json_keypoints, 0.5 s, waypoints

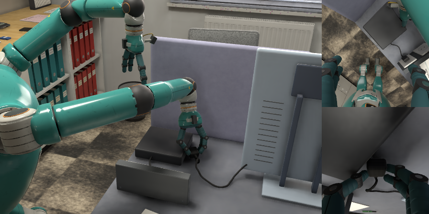R 656 -191 44, -6 -40 -91, 100 -9 -2, 29, tips 0 -22 144, 12 26 146, -12 24 146. L 498 -36 313, 0 0 -100, 0 -100 0, 126, tips 0 75 145, 12 -74 147, -12 -74 147. Camera 58 -1089 768, 41 79 -45, 89 -45 1
{"right": {"points": [663.5, -143.3, 153.4, 631.8, -189.0, 44.2, 680.8, -193.6, 43.1], "thumb": [0.0, -21.5, 144.4], "index": [11.5, 25.8, 146.3], "middle": [-11.5, 23.7, 146.4]}, "left": {"points": [498.5, -36.0, 432.5, 498.6, -109.0, 312.6, 498.3, 37.1, 312.5], "thumb": [0.0, 75.1, 145.4], "index": [11.5, -74.0, 146.6], "middle": [-11.5, -74.0, 146.6]}}

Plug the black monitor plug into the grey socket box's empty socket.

{"right": {"points": [658.4, -171.2, 193.2, 643.4, -210.3, 79.4, 677.7, -206.2, 78.7], "thumb": [0.0, 1.4, 134.4], "index": [11.5, 4.7, 139.3], "middle": [-11.5, 3.6, 139.4]}, "left": {"points": [498.7, -35.7, 432.5, 498.7, -108.8, 312.6, 498.4, 37.3, 312.5]}}
